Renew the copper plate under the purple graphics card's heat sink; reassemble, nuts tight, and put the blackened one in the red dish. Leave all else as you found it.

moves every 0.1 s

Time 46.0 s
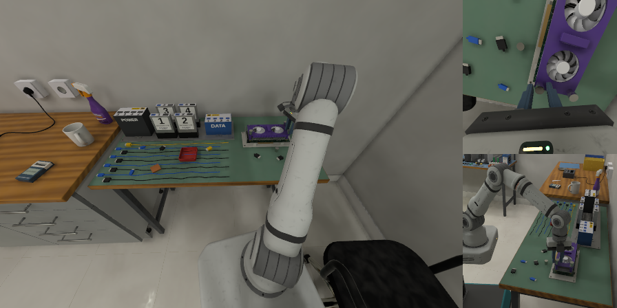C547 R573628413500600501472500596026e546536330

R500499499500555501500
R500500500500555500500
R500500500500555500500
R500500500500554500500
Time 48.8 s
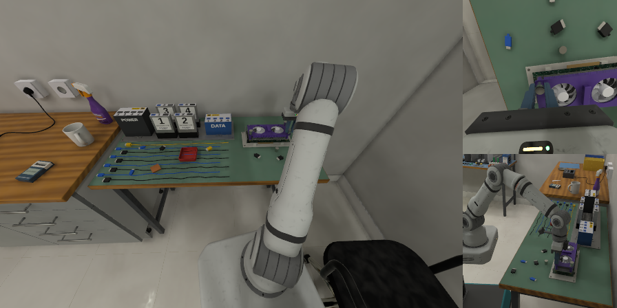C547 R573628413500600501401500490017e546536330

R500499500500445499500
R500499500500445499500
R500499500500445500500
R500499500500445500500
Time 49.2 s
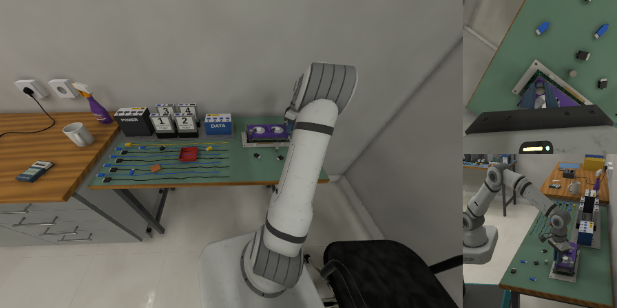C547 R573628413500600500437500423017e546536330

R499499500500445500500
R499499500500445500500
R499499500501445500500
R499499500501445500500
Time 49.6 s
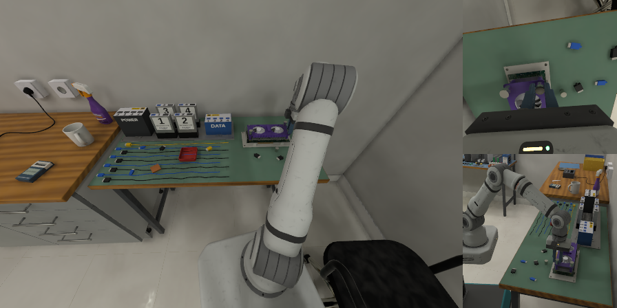C547 R573628413500600500510500400017e546536330

R499499500500445500500
R499499500500446500500
R499499499501451500500
R499499499501459500500
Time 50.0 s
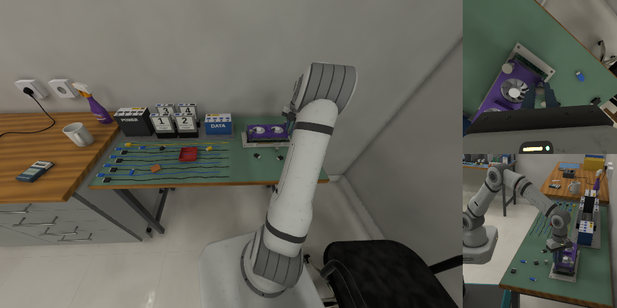C547 R573628413500600501575501434017e546536330

R499499499500475500500
hold
hold
hold
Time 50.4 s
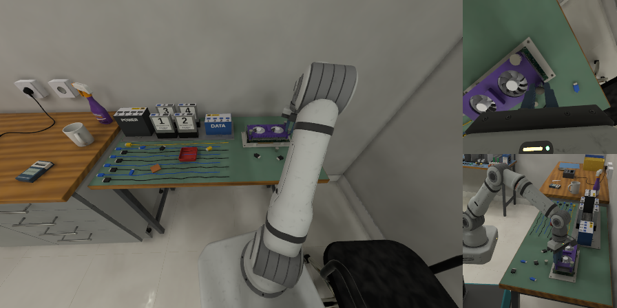C547 R573628413500600501588501452017e546536330

R500499499500502500510
R500499499500505500509
R500499499500518500500
R500499499500532500500
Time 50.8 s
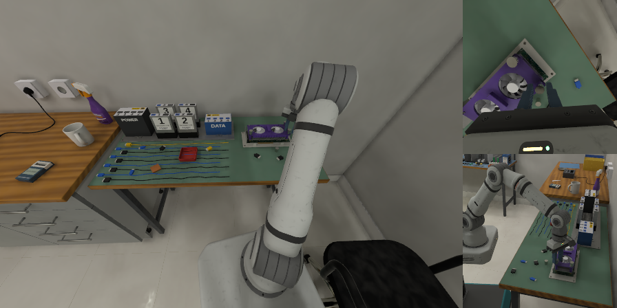C547 R573627413500600501579501438026e546536330

R500500500500544500500
R500500500500551500500
R500500500500554500500
R500500500500555501500
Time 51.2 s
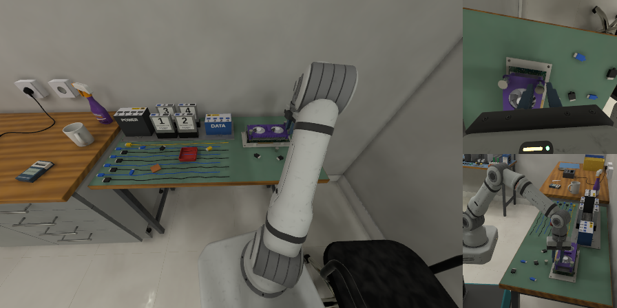C547 R573628413500600501518501402026e546536330

R500500500500555501500
R500500500500555500500
R500500500500555500500
R499500500500555500500
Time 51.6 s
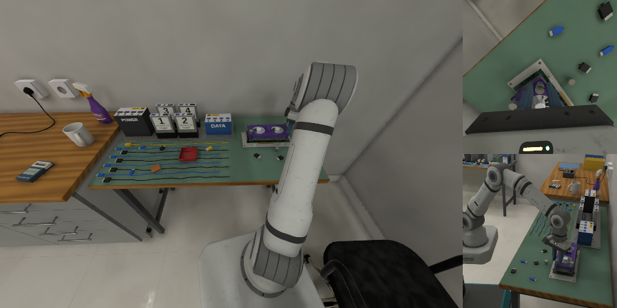C547 R573628413500600501443501418026e546536330

R500500499500555501500
R500500499500555501500
R500499500500555500500
R500500500500555500500
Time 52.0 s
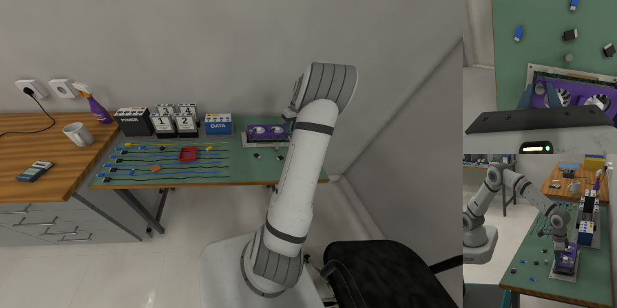C547 R573628413500600501402500481026e546536330

R500500500500555500500
R500500500500555501500
R500499500500555501500
R500500500500555500500
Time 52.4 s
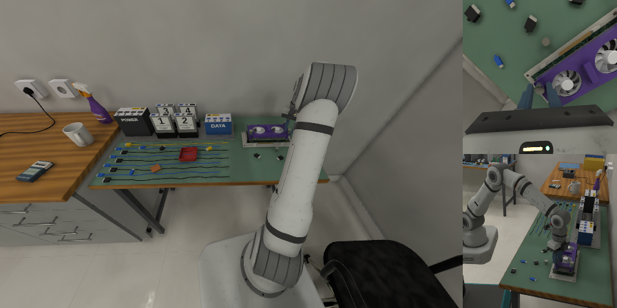C547 R573628413500600501417499556026e546536330

R500500500500555500500
R500500500500555500500
R500499500500555500500
R500499500500555500500
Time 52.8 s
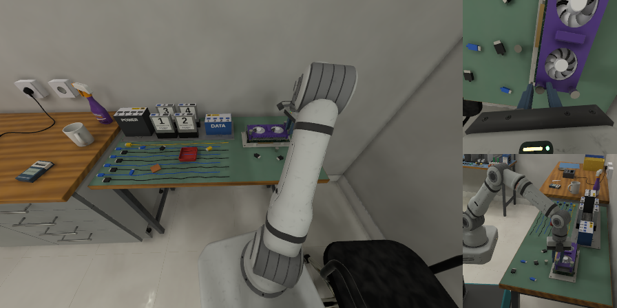C547 R573628413500600500481500598026e546536330

R500500500501554501500
R500500500501555501500
R500500500500555500500
R500499500500554500500
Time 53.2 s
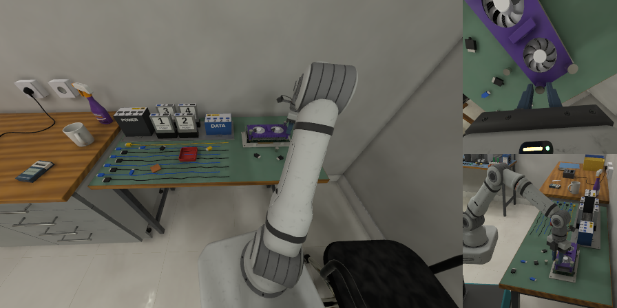C547 R573628413500600501556499583026e546536330

R500500500500549500500
R500499499500541500500
R500500500500524500500
R500500500500509500500
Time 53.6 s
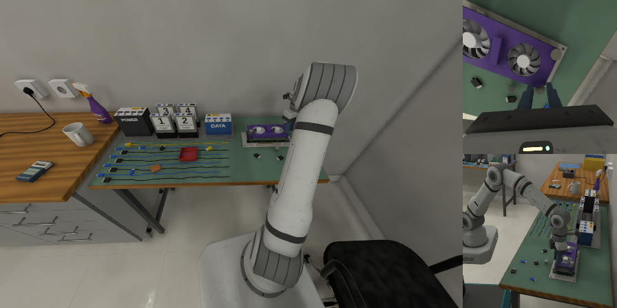C547 R573628413500600501588499548026e546536330

hold
hold
R500500500500499500474
R500500500500495500500
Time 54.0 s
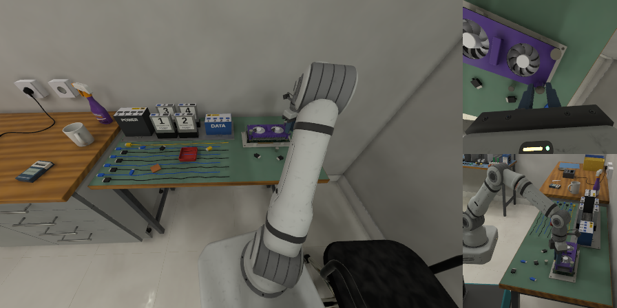C547 R573628413500600501587499549019e546536330

R500500500500482500500
R500499500500468500500
R500499500500456500500
R500499500500449500500
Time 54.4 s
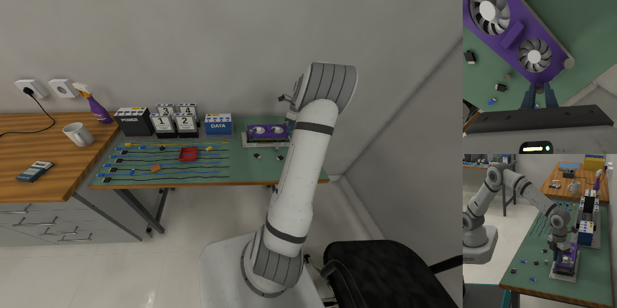C547 R573628413500600501554499584017e546536330

R500499500500446500500
R500499500500445500500
R500499500500445500500
R500499500500445500500
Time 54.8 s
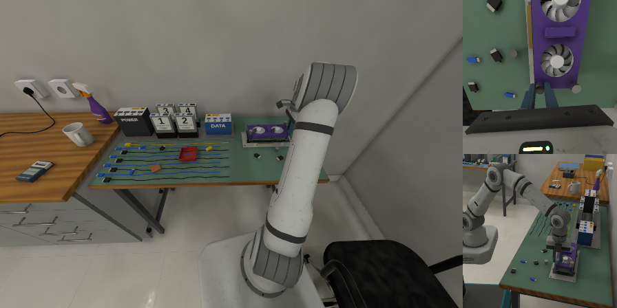C547 R573628413500600501479499598017e546536330

R500499500500445499500
R500499500500445499500
R500499500500445499500
R500499500500445500500
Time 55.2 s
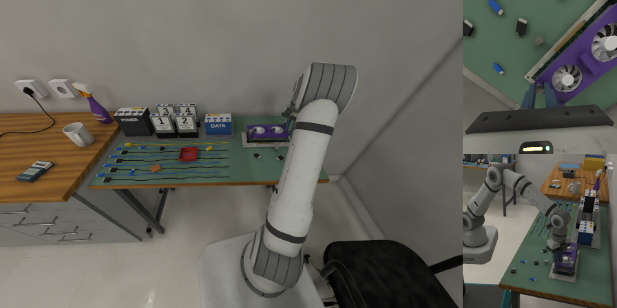C547 R573628413500600501416499555017e546536330

R500499500500445500500
R500499500500445499500
R500499500500445499500
R500499500500445499500
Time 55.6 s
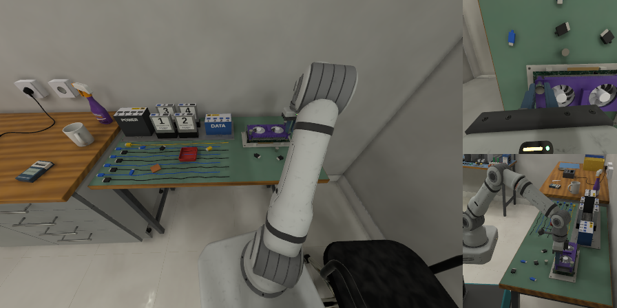C547 R573628413500600501402500480017e546536330

R500499500500445499500
R500499500500445499500
R500499500500445499500
R500499500500445499500
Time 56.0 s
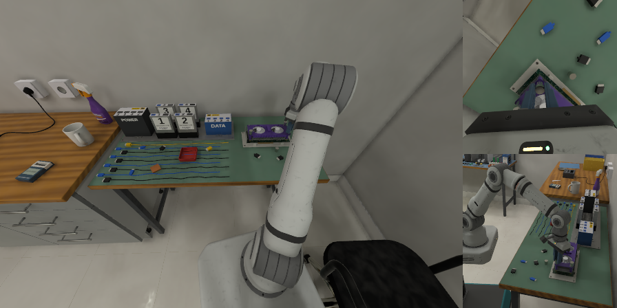C547 R573628413500600500445500417017e546536330

R500499500500445500500
R500499500500445500500
R500499500501445500500
R500499500501445500500
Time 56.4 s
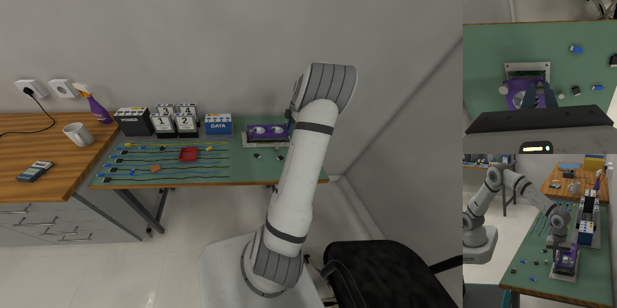C547 R573628413500600500520500402017e546536330

R500499500500445500500
R500499500500446500500
R500499500501451500500
R500499500501459500500
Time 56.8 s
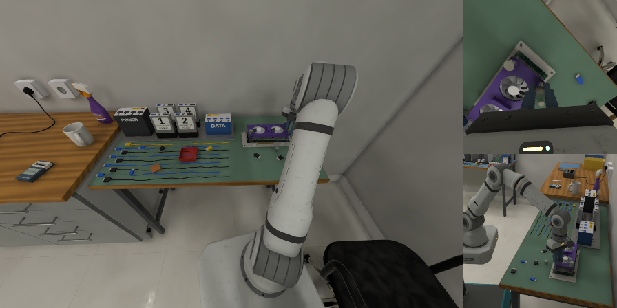C547 R573628413500600501580500440017e546536330

R500499500500476500500
R500499500500491500500
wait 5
R500498500
hold
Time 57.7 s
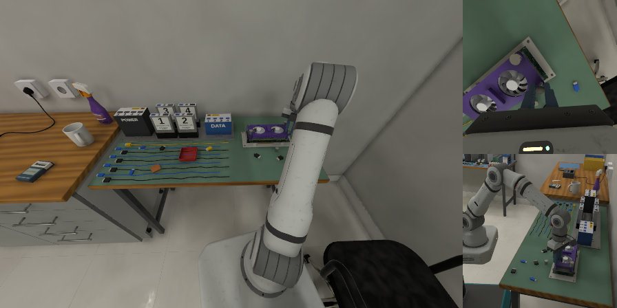C547 R573628413500600501588500452017e546536330

hold
R500498500500501500510
R500498500500504500509
R500498500500517500500
R500498500500532500500
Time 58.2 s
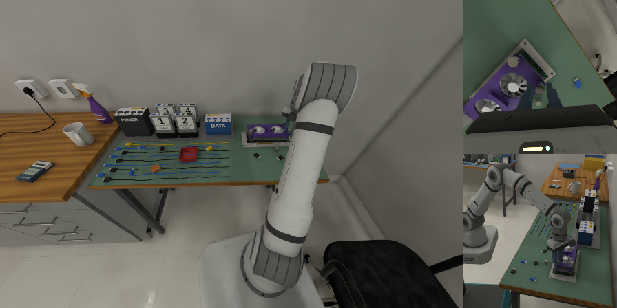C547 R573627413500600501579501438026e546536330

R500500499500544500500
R500501500500551500500
R500500500500554500500
R500500500500555500500
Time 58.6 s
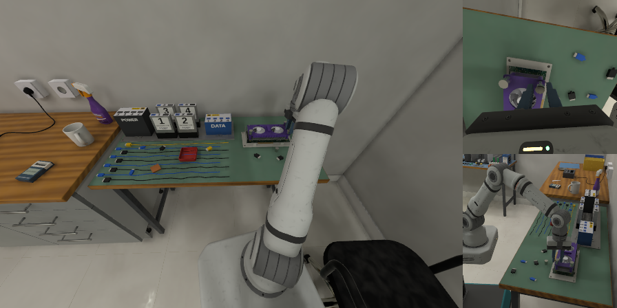C547 R573627413500600501518501402026e546536330

R500500499500555500500
R500500499500555500500
R500500500500555501500
R500500500500555501500
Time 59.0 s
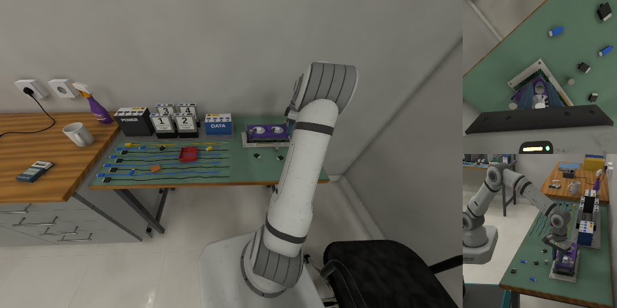C547 R573627413500600501443501418026e546536330

R500500500500555500500
R500500500500555500500
R499500500500555500500
R500500500500555500500
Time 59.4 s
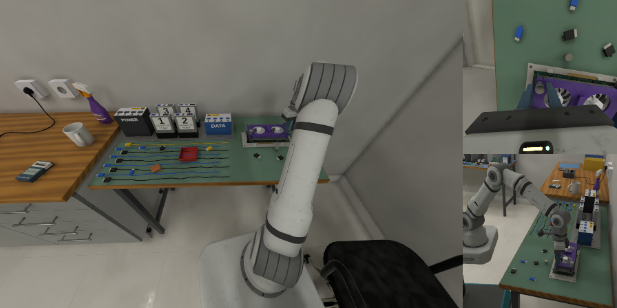C547 R573627413500600501402500481026e546536330

R500499500500555500500
R500499500500555501500
R500500500500555501500
R500500500500555500500
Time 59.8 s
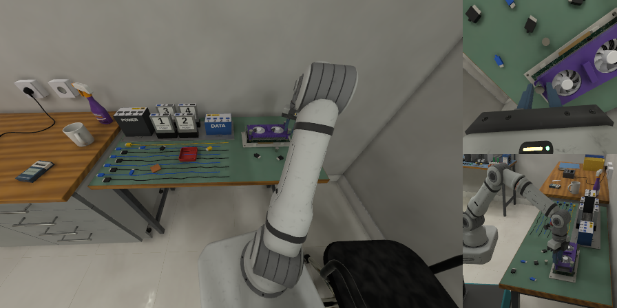C547 R573627413500600501417499556026e546536330

R500500500500555500500
R500499499500555500500
R500500499500555500500
R500500500500555500500
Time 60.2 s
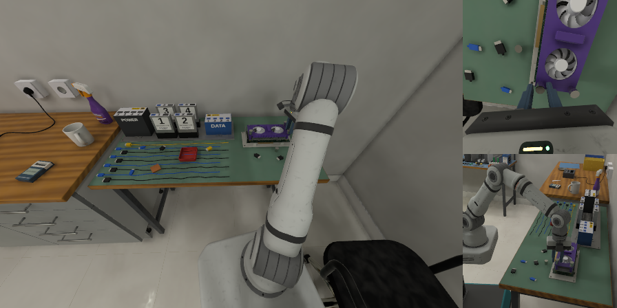C547 R573627413500600500481500598026e546536330

R500500500501555500500
R500499500501555500500
R500499500500555500500
R500500500500553501500
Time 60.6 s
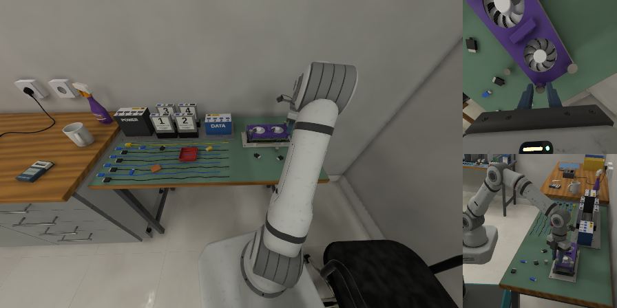C547 R573627413500600501556499583026e546536330

R500501500500548501500
R500500500500541500500
R500499500500525500500
hold
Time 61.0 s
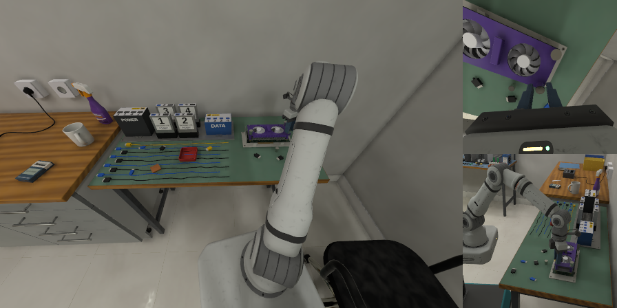C547 R573627413500600501588500548026e546536330

hold
hold
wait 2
R500500500500499500474
R500500500500496500500
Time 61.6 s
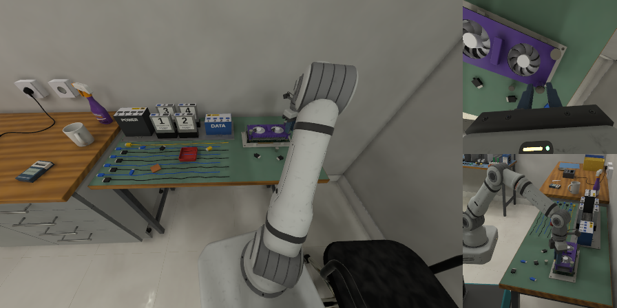C547 R573627413500600501587500549026e546536330

R500500500500483500500
R500500500500468500500
R500500500500456500500
R500500500500449499500
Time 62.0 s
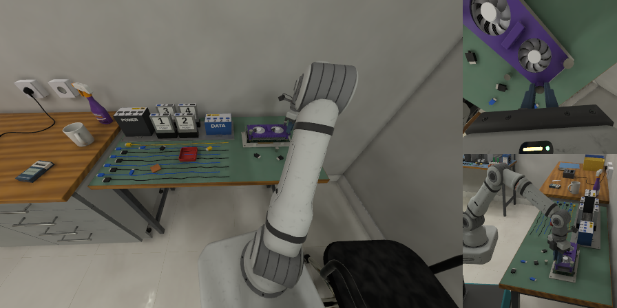C547 R573627413500600501554500584017e546536330

R500500500500446499500
R500500500500445500500
R500500500500445500500
R500500500500445500500
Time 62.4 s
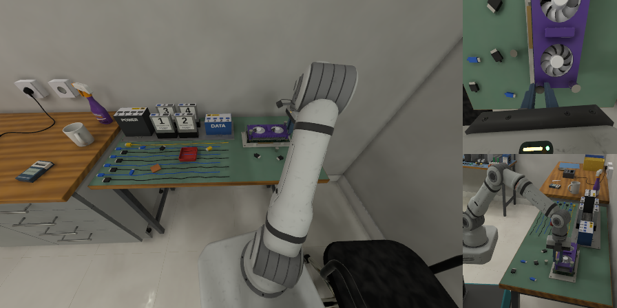C547 R573627413500600501480499598017e546536330

R500500500500445500500
R500500500500445500500
R500500500500445500500
R500500500500445499500
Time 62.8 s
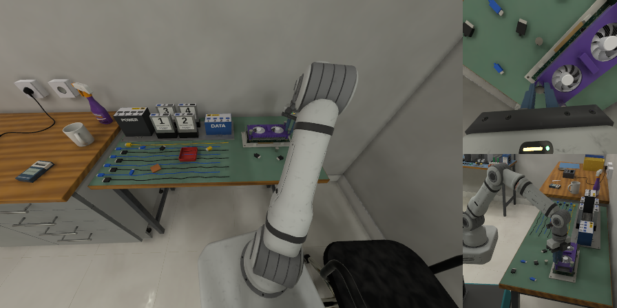C547 R573627413500600501417499555017e546536330

R500500500500445499500
R500500500500445500500
R500500500500445500500
R500500500500445499500
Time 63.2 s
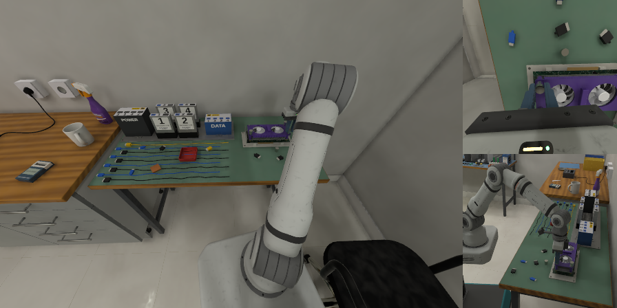C547 R573627413500600501402500480017e546536330

R500500500500445499500
R500500500500445499500
R500500500500445500500
R500500500500445499500
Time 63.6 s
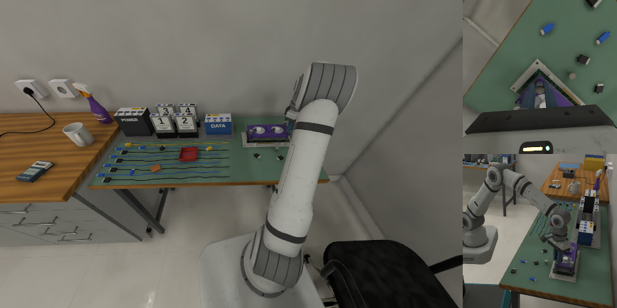C547 R573627413500600500444500417017e546536330

R500500500500445499500
R500500500500445500500
R500500500500445500500
R500500500500445500500
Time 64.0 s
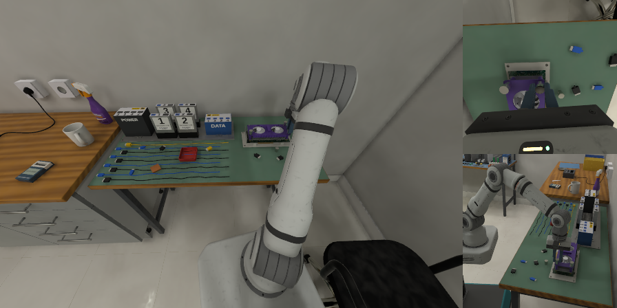C547 R573627413500600500519500402017e546536330

R500500500500445500500
R500500500500446500500
R500500500500451500500
R500500500500459500500
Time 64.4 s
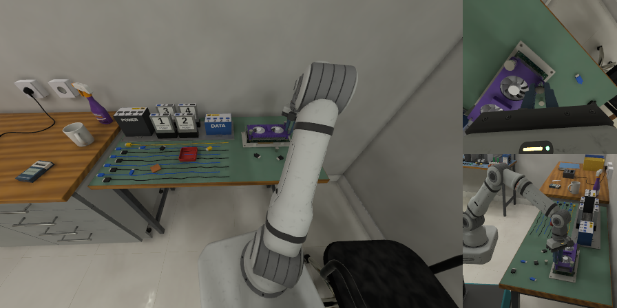C547 R573627413500600500580500439017e546536330

R500500500500475500500
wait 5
R500501500
hold
hold
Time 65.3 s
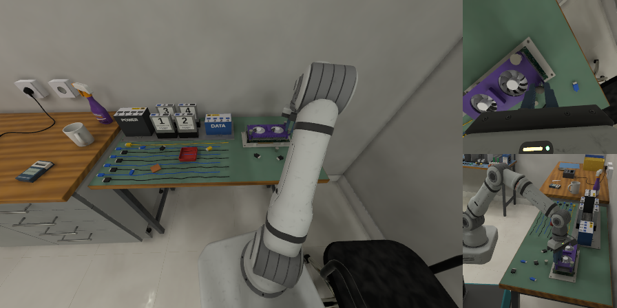C547 R573627413500600500588500452017e546536330

R500501500500501500510
R500501500500505500509
R500501500500517500500
R500500500500531500500
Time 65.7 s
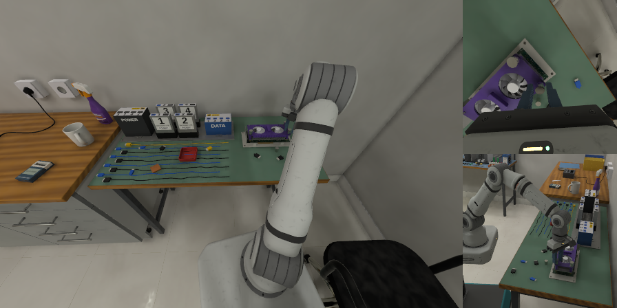C547 R573627413500600500579500438026e546536330

R500500500500544500500
R500500500500551500500
R500500499500554500500
R500499499500555500500
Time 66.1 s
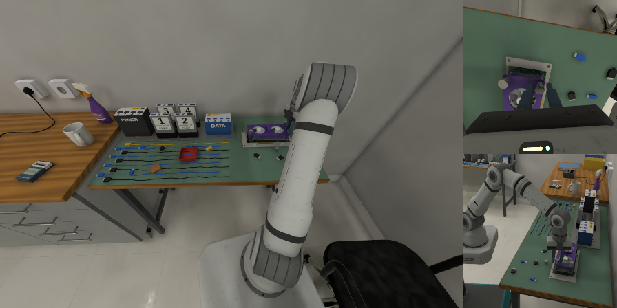C547 R573628413500600500518501402026e546536330

R500499500500555500500
R500500500500555500500
R500500500500555500500
R500500500500555500500
